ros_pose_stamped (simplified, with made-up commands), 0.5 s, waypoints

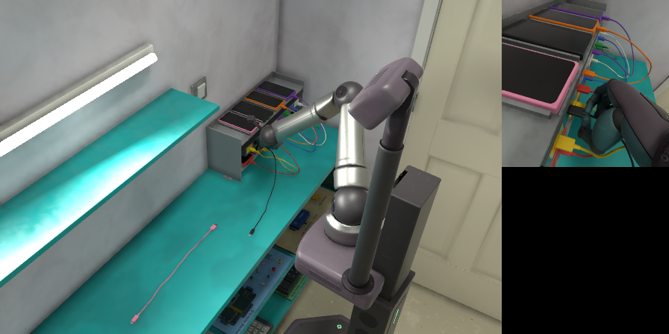R 596 -297 919, 47 2 -88, 4 -100 0, 0, tips 17 38 104, 19 55 105, 7 44 67, -10 41 60, -22 41 54. Base. Camera -343 1022 2165, 46 -61 -64, -79 -61 1
pose: {position: {x: 0.5958, y: -0.2970, z: 0.9186}, orientation: {x: -0.970, y: -0.020, z: -0.244, w: 0.004}}
gripper: {position: 0.0000}
thumb: {thumb_x: 0.0166, thumb_y: 0.0382, thumb_z: 0.1042}
index: {index_x: 0.0192, index_y: 0.0550, index_z: 0.1047}
middle: {middle_x: 0.0067, middle_y: 0.0444, middle_z: 0.0675}
ring: {ring_x: -0.0101, ring_y: 0.0411, ring_z: 0.0601}
little: {little_x: -0.0216, little_y: 0.0406, little_z: 0.0539}
base: {forward: 0.0000, left: 0.0000, turn_left: 0.000}

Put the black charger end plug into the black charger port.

pose: {position: {x: 0.5851, y: -0.2981, z: 0.9230}, orientation: {x: -0.969, y: -0.031, z: -0.246, w: 0.008}}
gripper: {position: 0.0116}
thumb: {thumb_x: 0.0177, thumb_y: 0.0292, thumb_z: 0.1065}
index: {index_x: 0.0167, index_y: 0.0677, index_z: 0.1089}
middle: {middle_x: 0.0063, middle_y: 0.0441, middle_z: 0.0720}
ring: {ring_x: -0.0100, ring_y: 0.0403, ring_z: 0.0645}
little: {little_x: -0.0211, little_y: 0.0387, little_z: 0.0591}
base: {forward: 0.0017, left: 0.0001, turn_left: 0.004}
